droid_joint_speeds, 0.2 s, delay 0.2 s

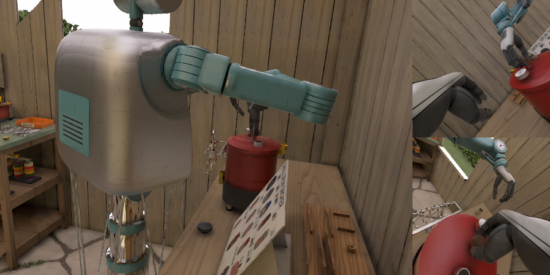R joints 73 53 -75 118 67 -60 21, 444 -147 1102, 0 -1 -100, 71 70 -1, 26, tips 14 28 124, 21 67 125, 4 69 125. L joints 58 10 -30 59 86 -67 -58, 592 11 1134, 13 -48 -87, -22 84 -50, 21, tips 15 -29 125, 21 -64 125, 4 -65 125. Torso joints 439. Base. Camera -530 -832 1401, 70 66 -27, 70 -71 6

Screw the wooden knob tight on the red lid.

[-0.05, -0.55, 0.01, 0.06, -0.61, -1.41, 1.74, 0.89, 0.000, 0.000, 0.000, 0.000, 0.000, 0.000, 0.000, 0.000, 0.000, 0.00, 0.00, 0.00, 0.01, 0.00, 0.00, 0.00, 0.78, 0.000, 0.000, 0.000, 0.000, 0.000, 0.000, 0.000, 0.000, 0.000, 0.000, 0.000, 0.000, 0.00]
